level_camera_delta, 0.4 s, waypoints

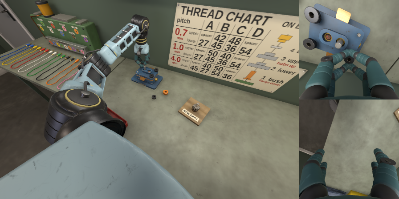R 406 244 -36, -1 100 -1, -4 1 100, 112, tips 19 -66 131, 19 66 131, -19 66 131, -19 -66 131. L -45 425 610, 0 100 0, -99 0 13, 0, tips 19 4 130, 19 -3 130, -19 -4 130, -19 3 129. Base. Head 47 52. Camera 514, 0 79 61, 100 0 0

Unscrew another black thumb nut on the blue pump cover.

R500500500500501499500i500500500m500500500r500500500 L500500500500417500510t500509502i500491501m500490502r500511502 B500500500 E500499
